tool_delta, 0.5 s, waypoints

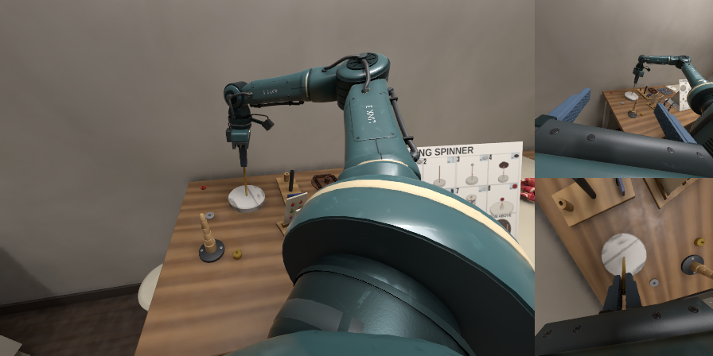R -79 305 540, 0 100 0, 2 0 -100, 7. L -422 70 -19, 33 14 93, 94 3 -34, 110. Base. Head -55 35. Camera 1337, 0 57 82, 100 0 0

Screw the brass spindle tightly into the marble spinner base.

R499500497500500521498 L500499500 B500500500 E501500
